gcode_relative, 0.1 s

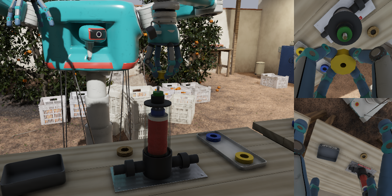R 351 -114 427, -1 0 -100, 0 100 0, 126, tips 0 -73 123, 72 0 123, 0 72 123, -72 0 123. L 522 329 288, -1 0 -100, 41 -91 0, 28, tips 0 21 122, 21 0 122, 0 -21 122, -22 0 122. Base. Camera 1150 318 386, -97 -5 -26, -5 100 0

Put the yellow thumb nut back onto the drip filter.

T1 G91 G1 X0.3 Y0.0 Z-0.1
T2 G91 G1 X7.2 Y-4.0 Z-2.6 A-0.1 B0.1 C4.1 S13.3
